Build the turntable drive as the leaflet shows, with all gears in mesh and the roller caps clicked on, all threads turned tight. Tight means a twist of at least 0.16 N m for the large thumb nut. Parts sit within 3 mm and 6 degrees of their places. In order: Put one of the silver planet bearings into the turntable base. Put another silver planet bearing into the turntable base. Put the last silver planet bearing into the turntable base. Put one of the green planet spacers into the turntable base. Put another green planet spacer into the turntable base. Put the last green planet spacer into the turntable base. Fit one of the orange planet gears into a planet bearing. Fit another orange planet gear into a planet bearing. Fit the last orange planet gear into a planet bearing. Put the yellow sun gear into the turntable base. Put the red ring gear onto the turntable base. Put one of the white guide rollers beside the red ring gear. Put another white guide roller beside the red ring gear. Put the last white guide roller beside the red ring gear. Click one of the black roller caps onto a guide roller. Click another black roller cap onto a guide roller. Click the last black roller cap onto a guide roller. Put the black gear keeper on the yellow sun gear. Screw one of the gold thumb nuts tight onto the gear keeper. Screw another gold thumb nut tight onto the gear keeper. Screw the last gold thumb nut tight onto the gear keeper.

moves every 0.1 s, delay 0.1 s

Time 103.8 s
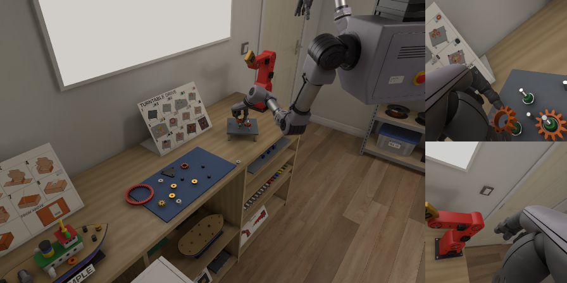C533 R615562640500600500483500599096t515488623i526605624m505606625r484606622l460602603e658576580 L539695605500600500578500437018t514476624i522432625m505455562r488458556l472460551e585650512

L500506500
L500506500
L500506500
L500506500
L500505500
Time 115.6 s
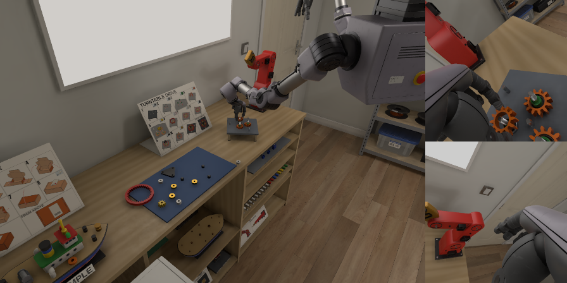C533 R615562640500600500483500599096t515488623i526605624m505606625r484606622l460602603e658576580 L540699620500600500436500423019t516478624i522433626m505455563r488457555l472460551e561631536

L500506500
L500505500
L500504500
L500503500
L500503500
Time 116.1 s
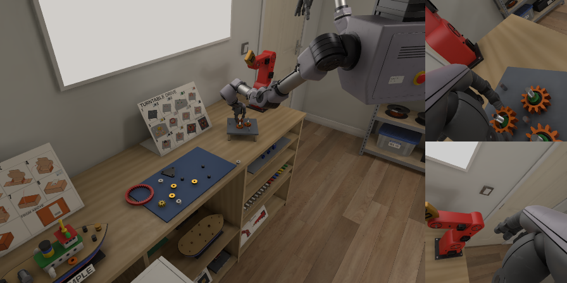C533 R615562640500600500483500599096t515488623i526605624m505606625r484606622l460602603e658576580 L540702620500600500436500423019t516478624i522433626m505455563r488457555l472460551e561630537

L500503500
L500503501t502484497
L500503501
L500503500
hold
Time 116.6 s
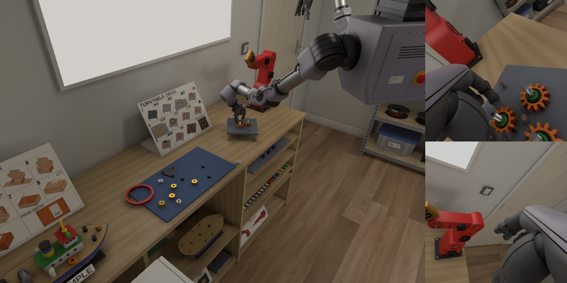C533 R615562640500600500483500599096t515488623i526605624m505606625r484606622l460602603e658576580 L540704620500600500436500423019t515477624i522433626m505455563r488457555l472460551e561629539

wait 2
Lt501492498i499508498
Lt500500499i500501500
Lt500501500i500499500
hold
Lt500500501i500499500
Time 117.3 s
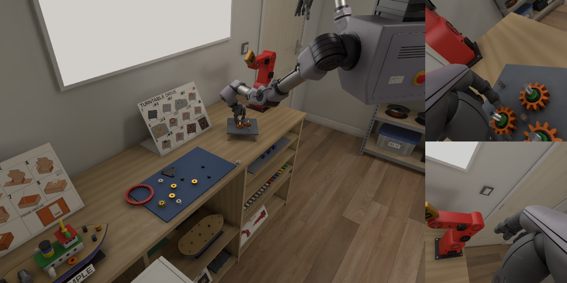C533 R615562640500600500483500599096t515488623i526605624m505606625r484606622l460602603e658576580 L540704620500600500436500423021t514479624i522431626m505455563r488457555l472460551e561629539

Lt500501500i500499500
Lt501504500i501495500m500500501
Lt501506499i501492499m500501505r500502505l500501504
Lt501504500i501494500m500500506r500501505l501503505
Lt500501500i500498500m500500506r500501505l501502506
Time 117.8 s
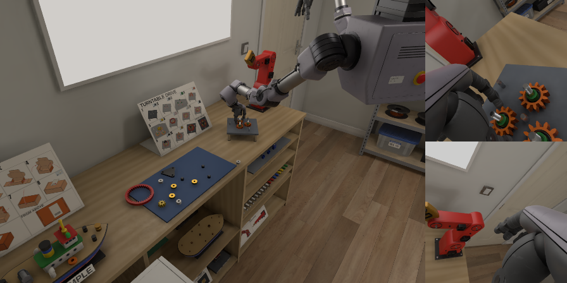C533 R615562640500600500483500599096t515488623i526605624m505606625r484606622l460602603e658576580 L540704620500600500436500423027t515483624i523426626m505456564r488457556l472460551e561629539

L500496500t500498500m500500506r500501505l500501505
L500489500m500501505r500501505
L500481500r500501504l500500502
L500475500m500500502l500500501
L497475496500499500500t500497500i500504500
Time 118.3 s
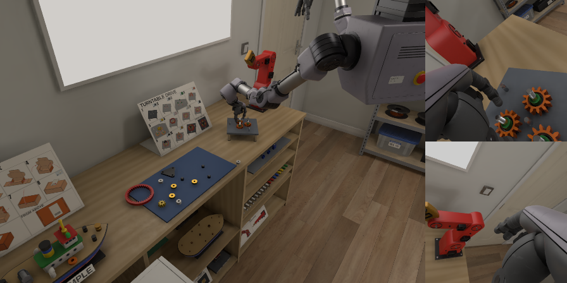C533 R615562640500600500483500598096t515488623i526605624m505606625r484606622l460602603e658576580 L540700620500600500436500423028t515483624i523424626m505457573r489459565l473462559e561631536

L493477490500495500500t500496500
L487484477499489500500t500499500i500501500
L478493463499482500500t500499500i500502500
L472500453500476500500i500501500
L469501447500473499500i500501500
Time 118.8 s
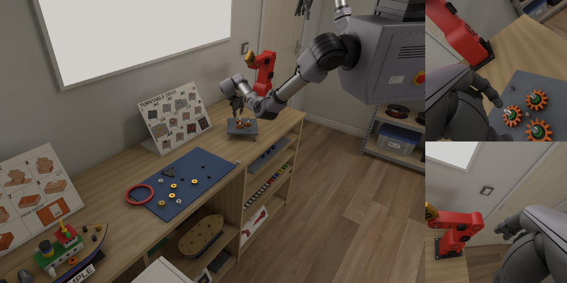C533 R615562640500600500483500598096t515488623i526605624m505606625r484606622l460602603e658576580 L534690611499600500449499414024t515480624i523427626m505456574r489460566l473462559e556638520

L467501444500472499500
L467502446501472500500
L467503446501472500500
L467505445500472500500
L467506445500472500500
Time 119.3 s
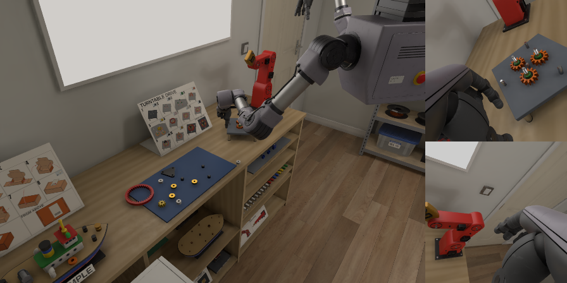C533 R615562640500600500483500598096t515488623i526605624m505606625r484606622l460602603e658576580 L517690582500600500498500400023t515480624i523428626m505456574r489460566l473462559e541634482

L468507446500473500500
L468507447500473500500
L468508447500472500500
L468509446500472500500
L467510445501472500500
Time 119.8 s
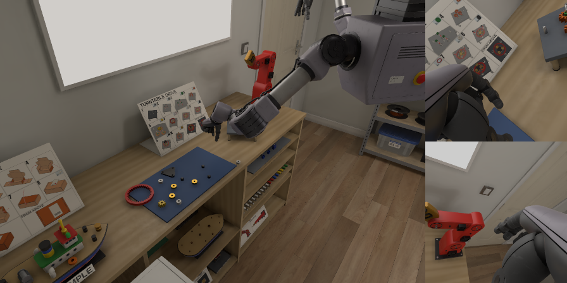C533 R615562640500600500483500598096t515488623i526605624m505606625r484606622l460602603e658576580 L500693554500600499547500412023t515480624i523428626m505456574r489460566l473462559e530615458

L467509445501472500500
L468509446500472500500
L468508447500472500500
L468509447500471500500
L467508447500472500500
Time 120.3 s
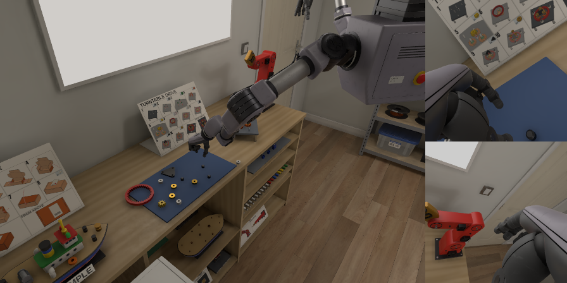C533 R615562640500600500483500599096t515488623i526605624m505606625r484606622l460602603e658576580 L482698524500600500584500446023t515480624i523428626m505456574r489460566l473462559e524598451

L467508446500472500500
L468508447500472500500
L469509446500472500500
L468508446499472500500
L467508445499472500500
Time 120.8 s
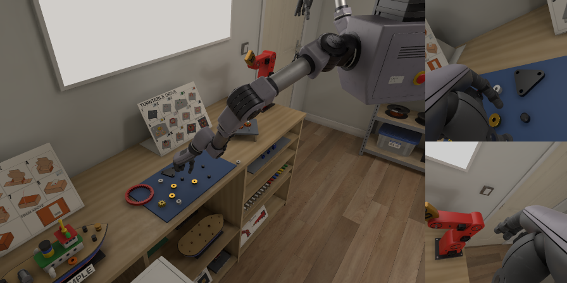C533 R615562640500600500483500599096t515488623i526605624m505606625r484606622l460602603e658576580 L465703496500600501600500495023t515480624i523428626m505456574r489460566l473462559e524596449

L468508447500472500500
L470508451500474501500
L475507458499478501500
L483506469499483500500
L489504481499489500500
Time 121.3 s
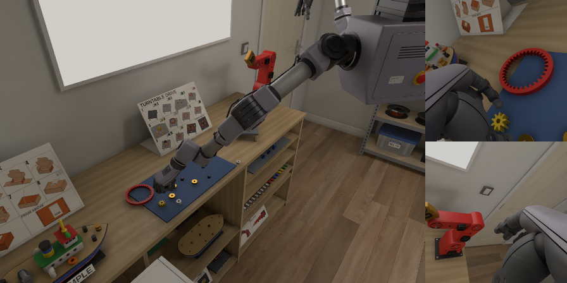C533 R615562640500600500483500599096t515488623i526605624m505606625r484606622l460602603e658576580 L448707469500600501591500541023t515480624i523428626m505456574r489460566l473462559e528606451

L496502493
L500501499
hold
hold
L500500501
hold
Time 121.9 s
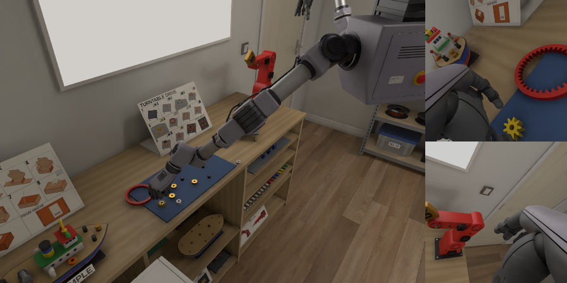C533 R615562640500600500483500599096t515488623i526605624m505606625r484606622l460602603e658576580 L445708464500600500587500550023t515480624i523428626m505456574r489460566l473462559e529609453

L500500501
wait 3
L500507500
L499515500
L501518500
L500515500500501500500t500499500i500501500
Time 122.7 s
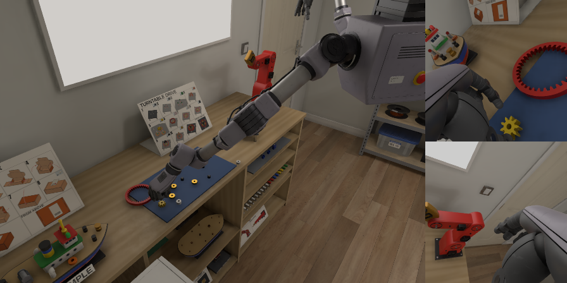C533 R615562640500600500483500599096t515488623i526605624m505606625r484606622l460602603e658576580 L445711464500600500587500550023t515480624i523428626m505456574r489460566l473462559e530614456

L500511500t500497499i500504499
L500508500t500492499i499508498m500500497r500500498l500500498
L500505500t500498500i500503500m500500501r500500501l500500501
L500503500t500498501i500502501m500500501r500500501l500500501
Lt500498501i500501501
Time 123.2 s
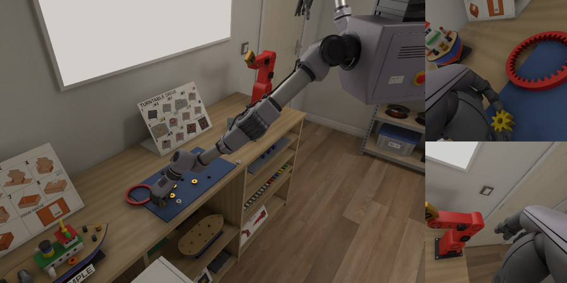C533 R615562640500600500483500599096t515488623i526605624m505606625r484606622l460602603e658576580 L445717464500600500587500549015t516475624i522434624m505456573r489460565l473462558e533621462

Li500504500
Lt500495500i500505500
Lt500499500i500505500
Lt500495499i500504499m500500499
Lt500490497i499508497m500500497r500500498l500500498
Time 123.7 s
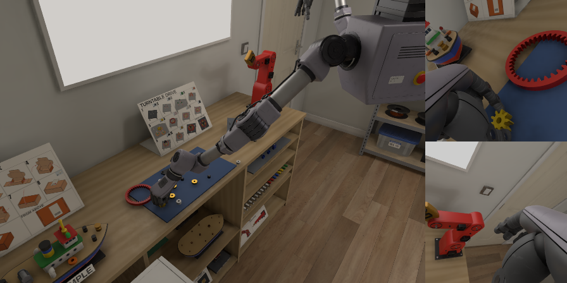C533 R615562640500600500483500599096t515488623i526605624m505606625r484606622l460602603e658576580 L445717464500600500587500549013t515474625i522436626m505456575r489460566l473462560e533622462

Lt501484495i499513495r500500497
Lt502485496m500500497l500500497
Li499514495m500500497r500500497
Lm500500497r500500497l500500498
Lm500500497l500500498
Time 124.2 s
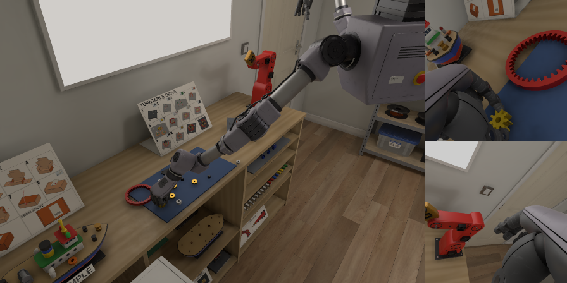C533 R615562640500600500483500599096t515488623i526605624m505606625r484606622l460602603e658576580 L445717464500600500587500549010t514471624i522437625m505456570r489460563l473462557e533622462

Lt504486496m500500497r500500497l500500498
hold
Lm500500497r500499497l500499498
hold
Lm500500497r500499498l500499498
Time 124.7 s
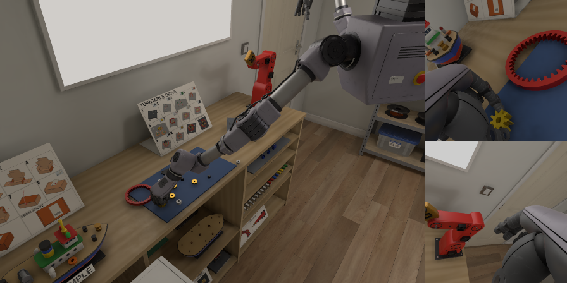C533 R615562640500600500483500599096t515488623i526605624m505606625r484606622l460602603e658576580 L445717464500600500587500549010t515471624i522437625m505456566r488459559l473462554e533622462

L499494499
L499483499
L502474504500502500500m500499499r500499499l500499499
L509471515500505500500
L519477528500510499500
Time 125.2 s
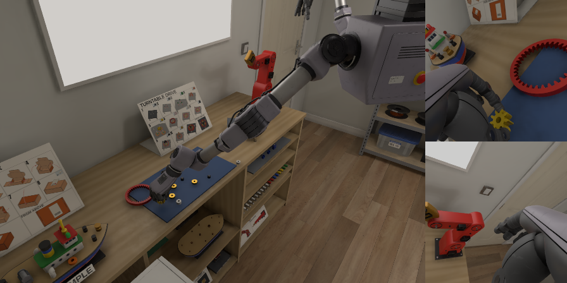C533 R615562640500600500483500598096t515488623i526605624m505606625r484606622l460602603e658576580 L445710464499600500588501548010t515471624i522437625m505456563r488458556l473461552e530613455

L528486541500515499500
L533492548501518499500
L536493552501520499500
L534492552501520499500
L534492552500520499500
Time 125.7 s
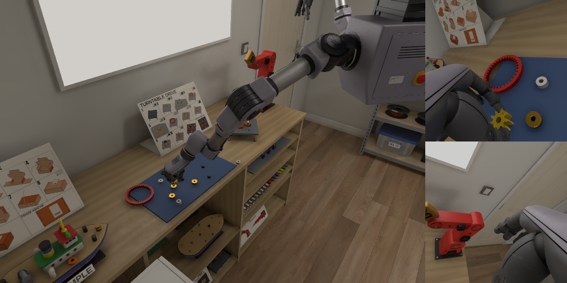C533 R615562640500600500483500599096t515488623i526605624m505606625r484606622l460602603e658576580 L460702485499600500597501523011t515471624i522437625m505455563r488457556l472460551e523595450

L535492553500521499500
L534493552501520499500
L535493553501520499500
L534493551500520500500
L533493551500520500500
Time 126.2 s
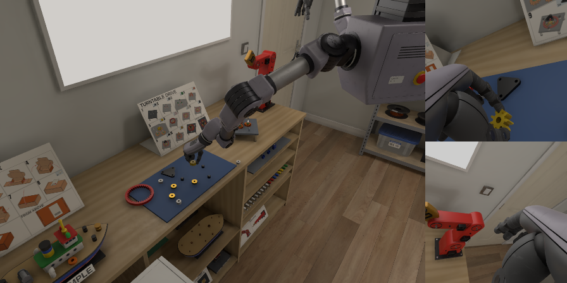C533 R615562640500600500483500599096t515488623i526605624m505606625r484606622l460602603e658576580 L478698513500600500599500486011t515471624i522437625m505455563r488457556l472460551e522595451

L533493551501519500500
L534492553501519500500
L535492553501520500500
L534492551500520500500
L534493551500520500500
